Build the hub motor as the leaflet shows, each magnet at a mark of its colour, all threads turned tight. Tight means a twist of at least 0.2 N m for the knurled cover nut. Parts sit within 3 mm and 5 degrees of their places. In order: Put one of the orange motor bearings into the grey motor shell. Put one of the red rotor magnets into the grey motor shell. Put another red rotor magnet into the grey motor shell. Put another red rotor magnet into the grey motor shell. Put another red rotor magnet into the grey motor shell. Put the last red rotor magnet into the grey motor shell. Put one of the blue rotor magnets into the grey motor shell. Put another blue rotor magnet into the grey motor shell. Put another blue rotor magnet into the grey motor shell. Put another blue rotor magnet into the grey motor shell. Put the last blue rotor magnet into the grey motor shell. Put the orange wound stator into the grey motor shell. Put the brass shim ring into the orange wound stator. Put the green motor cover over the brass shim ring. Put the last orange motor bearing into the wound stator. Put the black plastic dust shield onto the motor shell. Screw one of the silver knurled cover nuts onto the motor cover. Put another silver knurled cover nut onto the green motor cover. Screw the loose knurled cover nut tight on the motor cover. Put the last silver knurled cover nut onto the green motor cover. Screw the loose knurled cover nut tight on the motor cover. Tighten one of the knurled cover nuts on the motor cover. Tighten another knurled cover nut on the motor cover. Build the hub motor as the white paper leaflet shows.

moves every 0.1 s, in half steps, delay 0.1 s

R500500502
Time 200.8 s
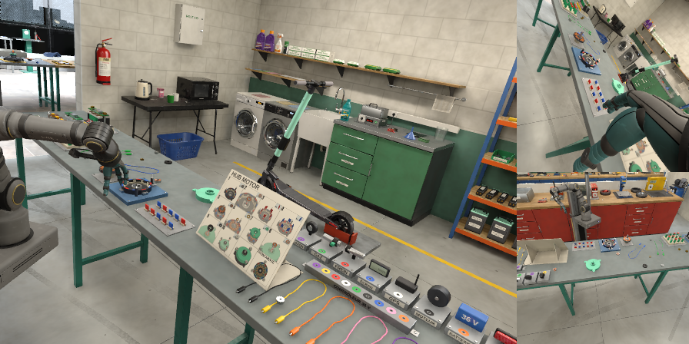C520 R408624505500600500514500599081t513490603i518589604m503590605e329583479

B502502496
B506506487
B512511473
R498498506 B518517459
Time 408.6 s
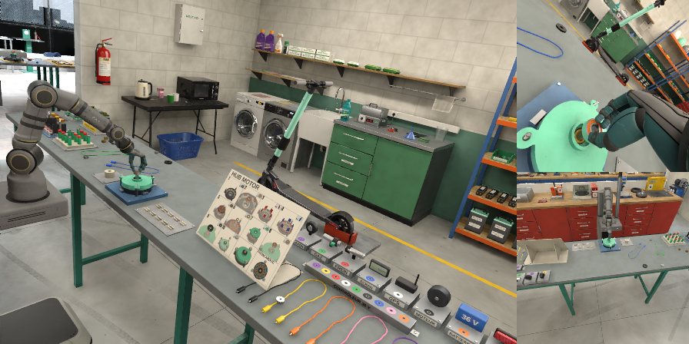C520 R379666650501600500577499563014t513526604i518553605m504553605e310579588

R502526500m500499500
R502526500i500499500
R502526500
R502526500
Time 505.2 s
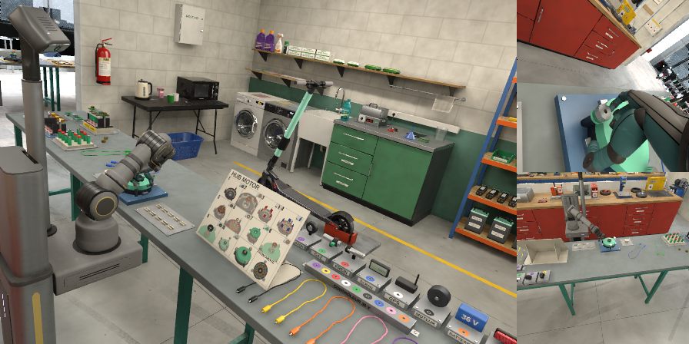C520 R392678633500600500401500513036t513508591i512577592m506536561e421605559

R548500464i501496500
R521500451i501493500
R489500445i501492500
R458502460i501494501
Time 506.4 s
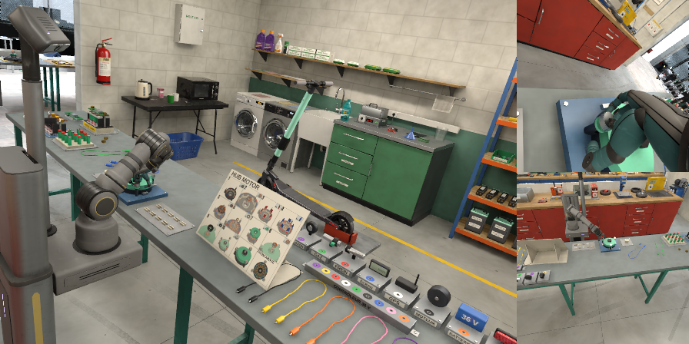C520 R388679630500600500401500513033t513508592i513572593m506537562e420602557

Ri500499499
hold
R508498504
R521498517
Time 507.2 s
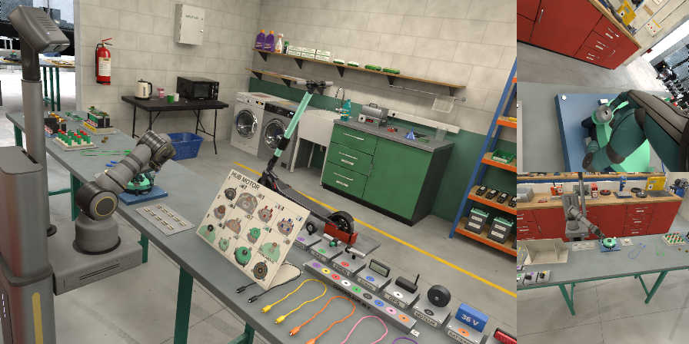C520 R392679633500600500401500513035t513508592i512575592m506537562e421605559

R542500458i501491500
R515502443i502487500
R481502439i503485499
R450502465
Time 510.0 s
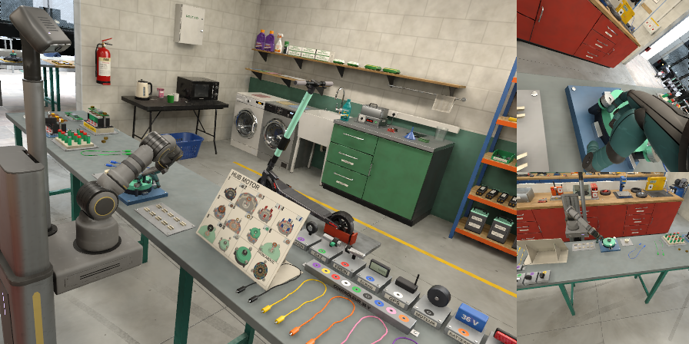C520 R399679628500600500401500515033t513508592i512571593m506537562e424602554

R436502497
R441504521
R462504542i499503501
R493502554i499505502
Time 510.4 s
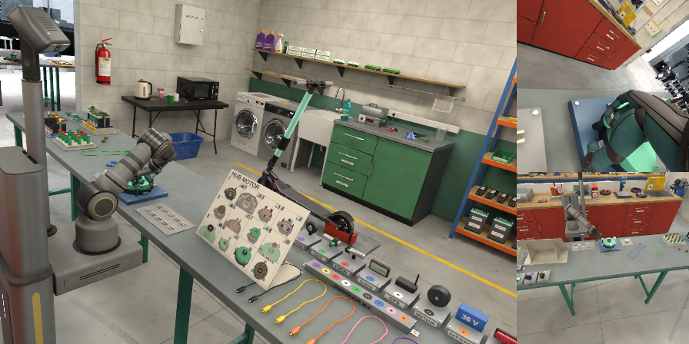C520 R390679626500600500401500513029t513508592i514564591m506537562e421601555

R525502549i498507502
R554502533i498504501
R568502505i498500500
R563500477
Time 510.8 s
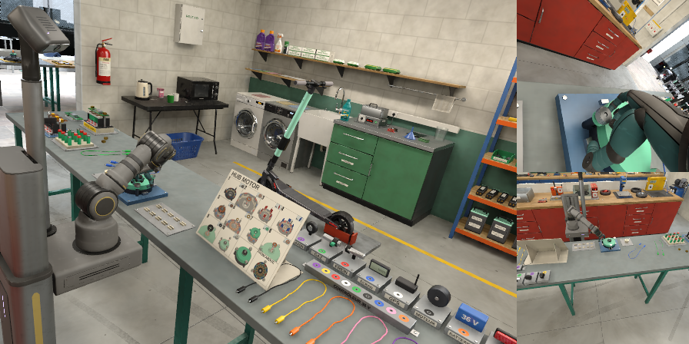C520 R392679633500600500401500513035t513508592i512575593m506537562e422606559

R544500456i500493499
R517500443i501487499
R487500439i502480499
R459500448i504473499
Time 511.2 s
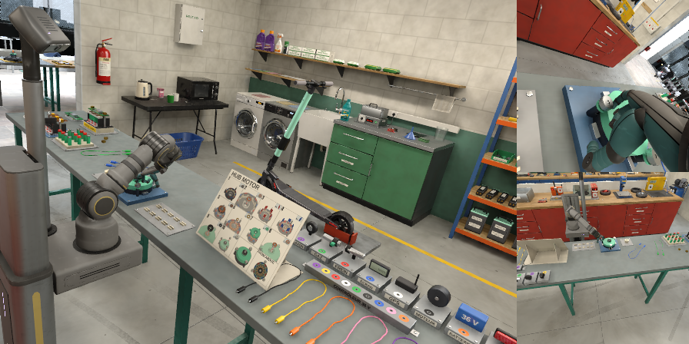C520 R397679632500600501402500517043t513508592i509590592m506537562e423602555

R442500467i505468498
R439498517i504470496
R434500543i501494499
R452498538i499507502
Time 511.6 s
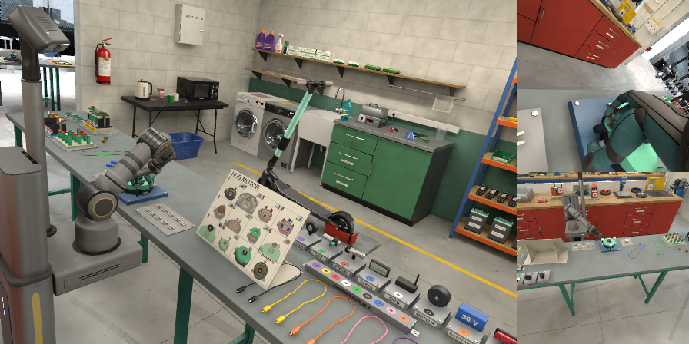C520 R389679627500600500401500514027t513508592i514559589m506537562e421601556

Ri498513504
hold
hold
hold
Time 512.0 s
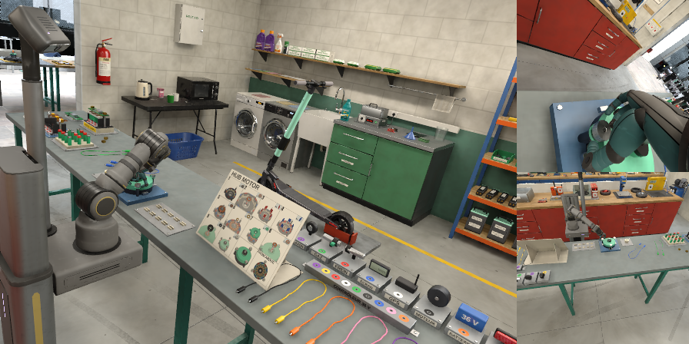C520 R385679631500600500401500513032t513508592i513570593m506537562e419603558

R506498500t500502499i500498499
R512498503t500505499i500495499
R512498503500502500500
R510500503500504500500i500496499
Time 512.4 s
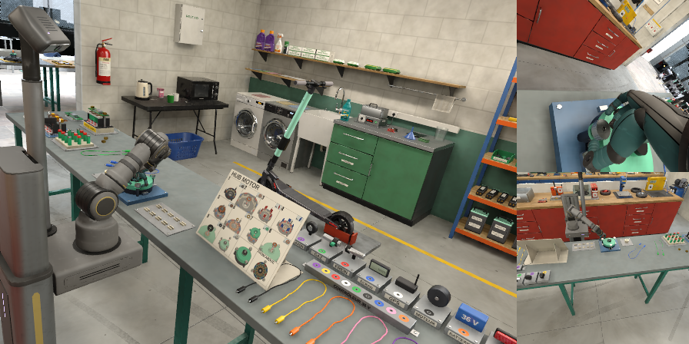C520 R386679631500600500401500514027t513512591i513567592m506537562e419603558

Rt501505500i501495500
R502500500500506500500i501495500
R502498500500510500500i501495500
R502498500500516500500i500495500
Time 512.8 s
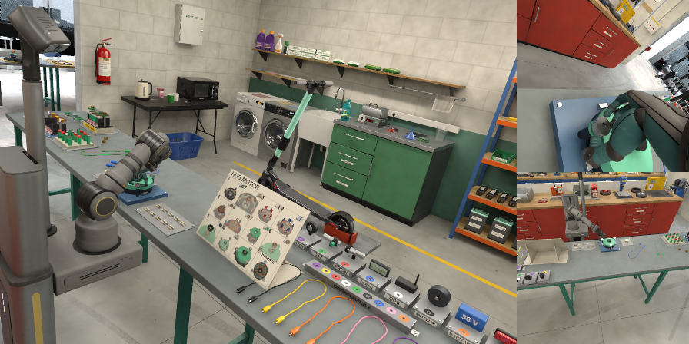C520 R386679632500600500401500516020t514516591i514561591m506537562e419603558

R502498498500528500500t500501500i500495500
R502498498500540500500t500502499i500495500
R500498498500552500500t501504499i501495500
R502498498502562500500t500504500i500497500
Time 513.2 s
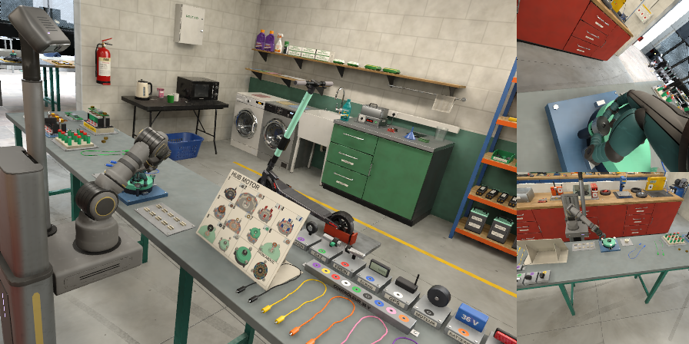C520 R386679632500600500406500533015t514519590i514556592m506537562e419599555

R504500498502570500500t501504500i500501500
R504500498502572500500t501508498i502491496m500500499
R504500498500574500500t502517493i504482490m500500497
R502498498500574500500t502515494i503483491
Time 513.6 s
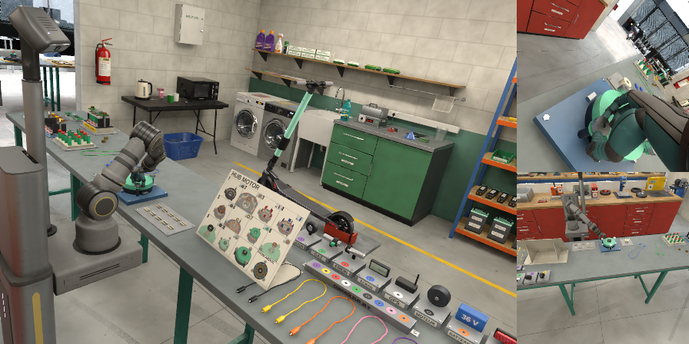C520 R386679632501600500424500564012t514522590i514555591m506537561e415593550

R502498498500574500500t502515493m500500497
R502500498500574500500t502517492i504481489m500500497
R502500498500574500500t503520490i503479487
R502500498500574500500t503522488i503478485m500500497
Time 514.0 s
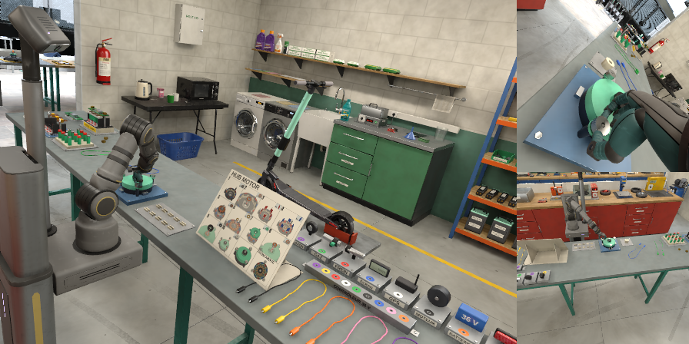C520 R386679632501600500453501589011t514522591i515555592m506537557e407587546

R502500498500574500500t503523487i505477484
R502502498500574500500m500500498
R502502498502574500500m500500498
R502502498502574500500
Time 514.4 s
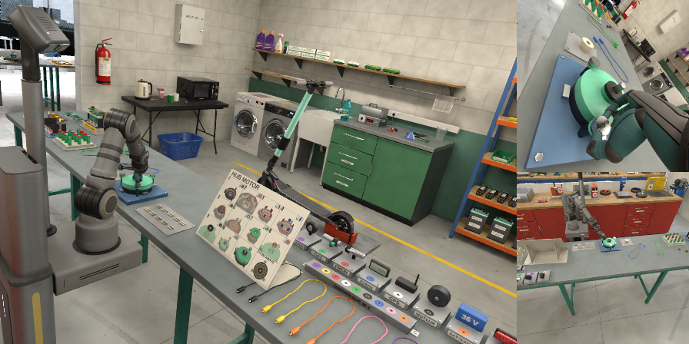C520 R387679631501600499490501600011t515522591i514555592m506537554e393584544

R502502498502574500500
R502502498502574500500m500501499e374520492
R502500498500572498500
R502500498500574498500
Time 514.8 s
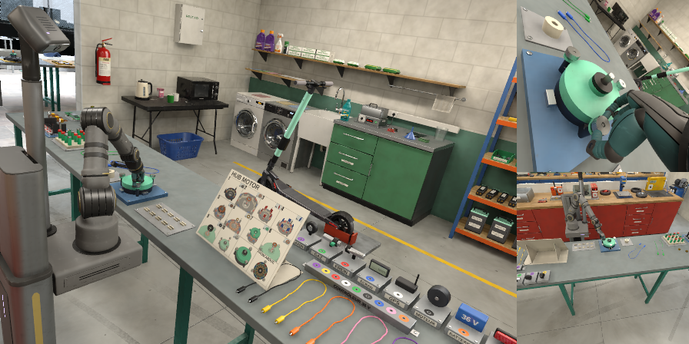C520 R387679631499600500528501596011t515522591i514555592m506537553e375585543

R502500498500574498500
R502500498502574498500
R502498498502574496500
R502498498502574496500
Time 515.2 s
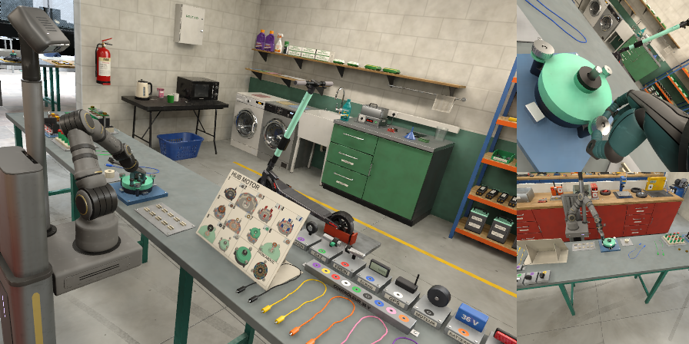C520 R387679631499600500562501579011t515522591i514555592m506538553e359592543

R502498498500574498500
R502498498500574498500
R502500498500574498500t502520488i505478485e449566525
R502500498500574498500t502523486i505476482
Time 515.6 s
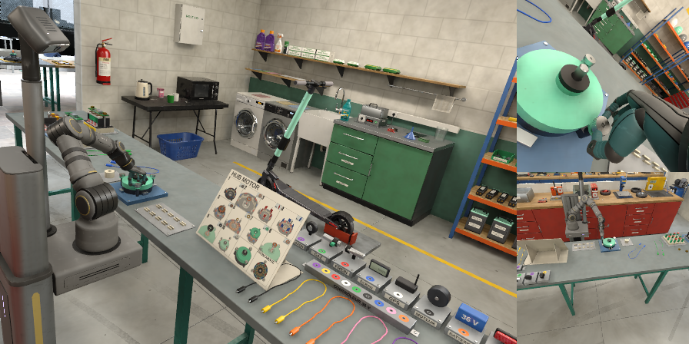C520 R386679631500600500587500550011t514522591i515555592m506538553e350601545

R502500498500574500500
R502500496500574500500
R502500496500574500500t505522486
R502500496500576500500
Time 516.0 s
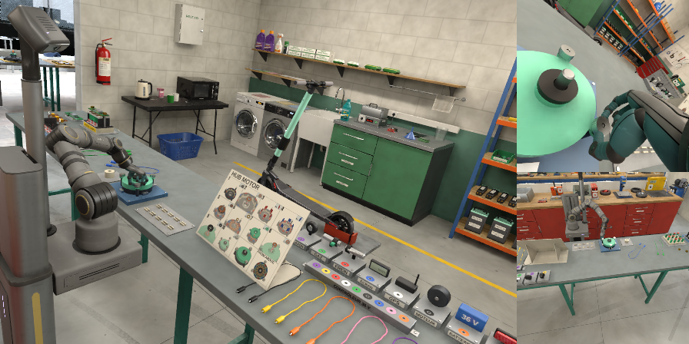C520 R386679631500600500599500514011t512523591i516555592m506538553e346610550

R502500496500576500500
R502500496500576500500
R504500496500574500500
R504500496500572500500
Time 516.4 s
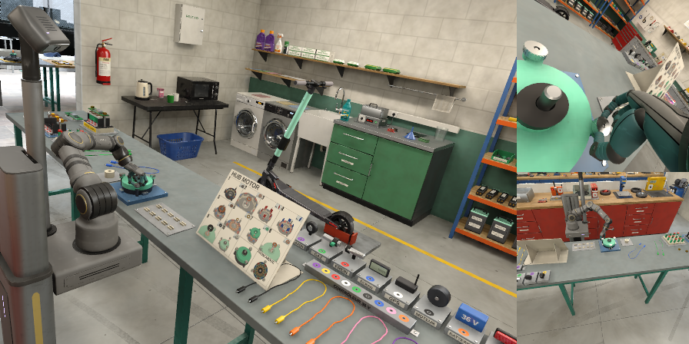C520 R386679631501600501597500476011t510523591i516555592m506538553e349617558

R504500496498554500500
hold
R504500494498516502500t510522486
R502500494
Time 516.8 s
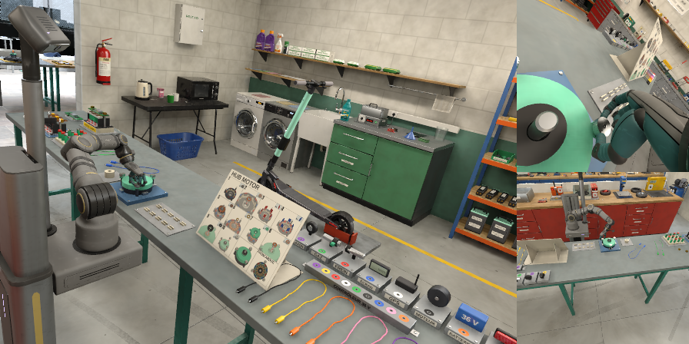C520 R386679631501600500589499455011t508523591i517555592m506538553e353620563

hold
R502498498500500500500
Rt511523485i503476483
hold
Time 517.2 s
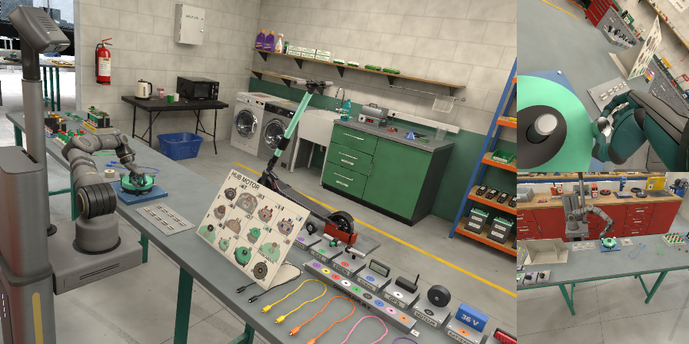C520 R386679631501600500589499455011t508523591i517555593m506538553e353620563

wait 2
Rt511520490i502480487
Rt504507497i500493497
Rt500499500i500501500
Rt500498500
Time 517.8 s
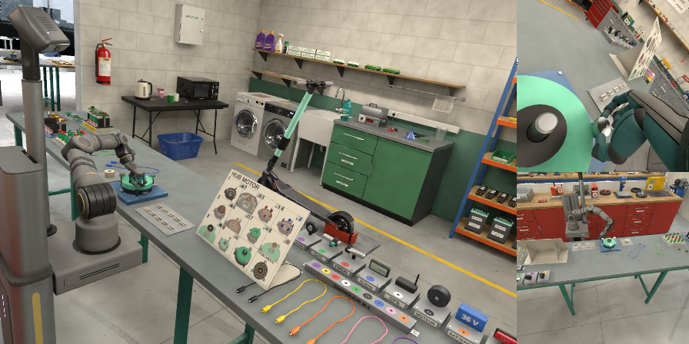C520 R386679631501600500589499455011t508523591i517555593m506538553e353620563

Rt500498500i500502500
Rt500497500i500503500
Rt500495500i499506500m500500501
Rt503492499i498507499m500499505
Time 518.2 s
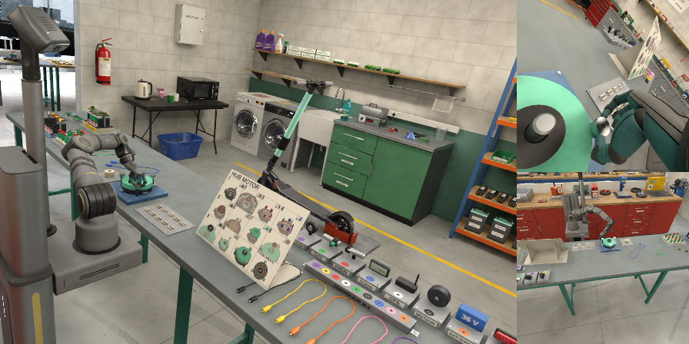C520 R386679631501600500589499455016t507520591i516558593m506538553e353620563

Rt505495499i498505499m500500505
Rt504498499i498502499m500500505
R502496500t503501500m500500505
R502472500
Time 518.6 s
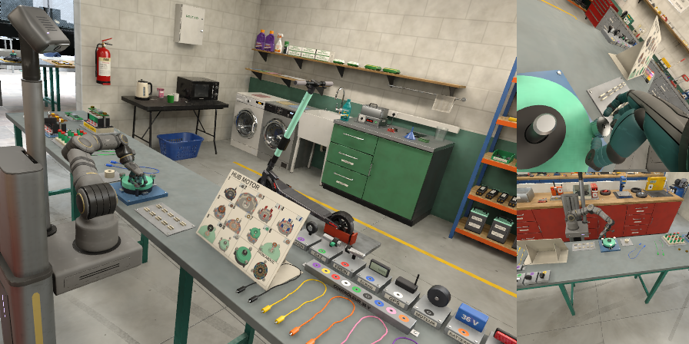C520 R386679631501600500589499455024t512514590i514564592m506537558e353620563

R502446498500498500500
R502424498500484500500t501500500m499500501
R502418496500468500500
R502436496500444500500m500500501
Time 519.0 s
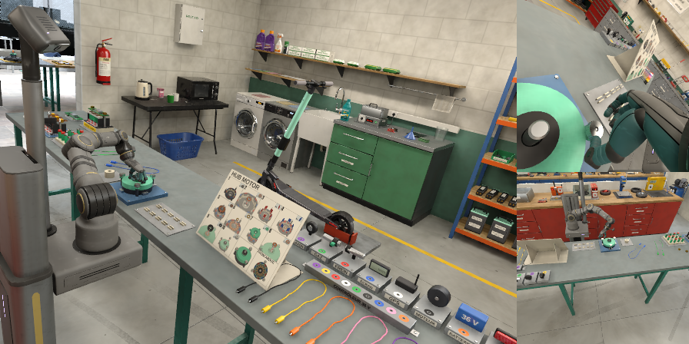C520 R386672631501600500591499458023t513515591i514564592m505537562e353616561

R502460494500426500500
R500482492500412500500
R500492492500406500500
R500498492500404500500e494434422
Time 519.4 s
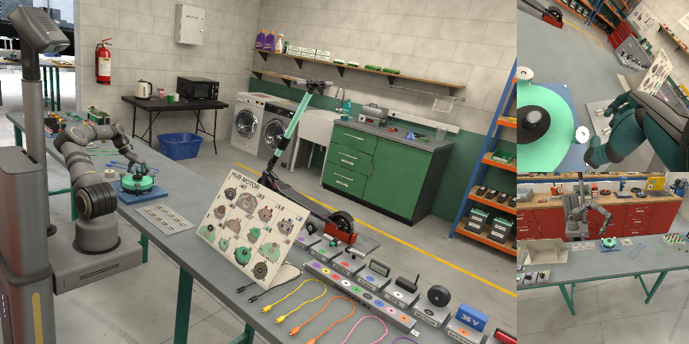C520 R386665630500600501600500493023t513515591i514564592m505537562e349606550

R500500492500404500500
R500500492500404500500
R502500492500404500500e555422441
R502500492500404500500e575420450
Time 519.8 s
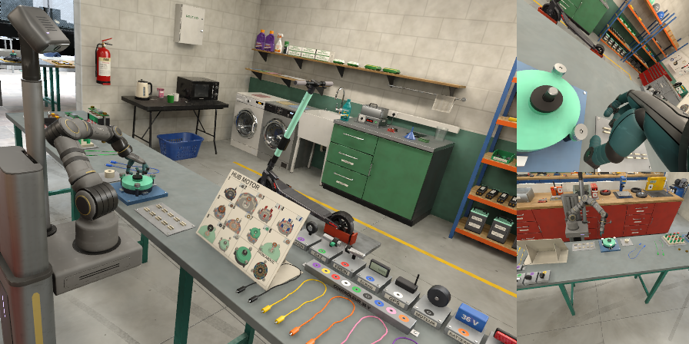C520 R386665629500600500591500542023t513515591i514564592m505537562e352595540

R500500494500404500500
R498500494500404500500
R498500494500404502500
R500500492500404502500
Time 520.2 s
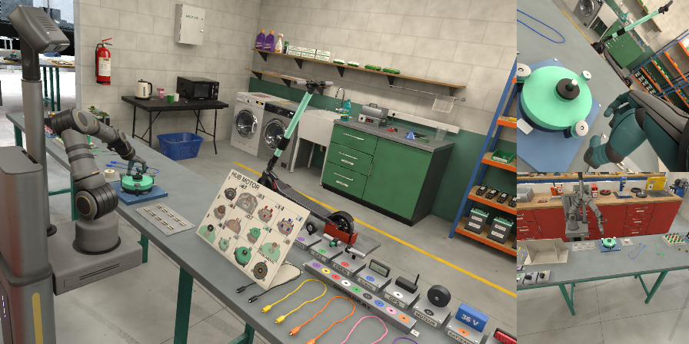C520 R386665628500600500560500580023t513515591i514564592m505537562e366585535

R500498492502404502500
R502496492502404500500
R502494494502406500500
R504492494502406500500
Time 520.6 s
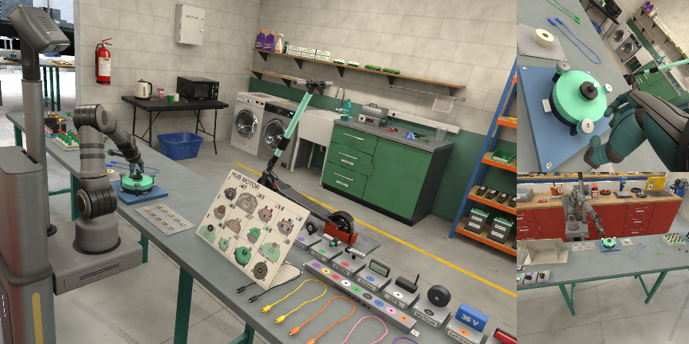C520 R385666627499600499514501599023t513515591i514564592m505537562e383580533

R502492494502406500500
R500492496504404502500
R498494496504402502500
R500496496502400502500
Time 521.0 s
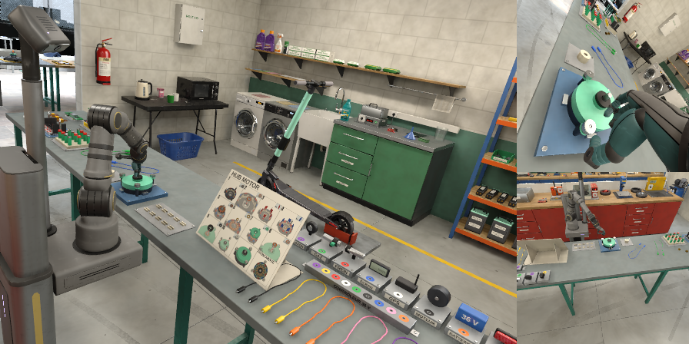C520 R386665626500600499467501594023t513515591i514564592m505537562e390580536

R500498496502400502500
R502498494502402502500
R500500494502402502500e517530561
R502500494502402502500
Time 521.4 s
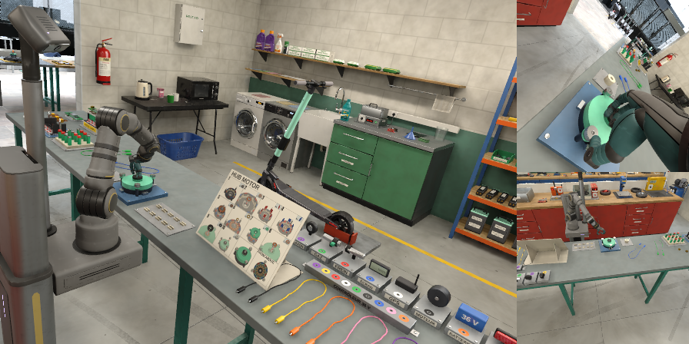C520 R385665626500600500425500566023t513515591i514564592m505537562e394583543

R500500492500402502500
R502500492500404500500
R502498492500404500500
R502498492500404500500
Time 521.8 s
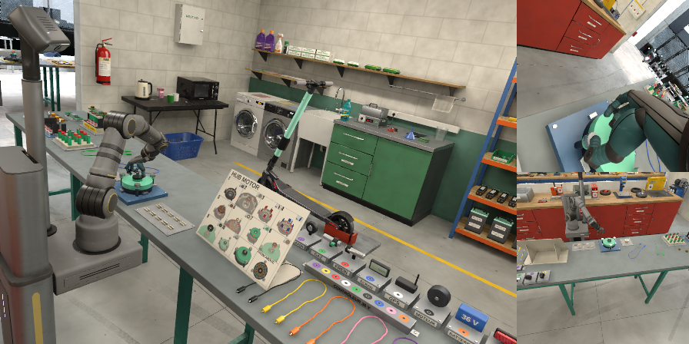C520 R385665625500600500402500522023t513515591i514564592m505537562e396589553

R502500492500408500500
R502500492500420500500
R500500494500436500500
R502498496498458500500
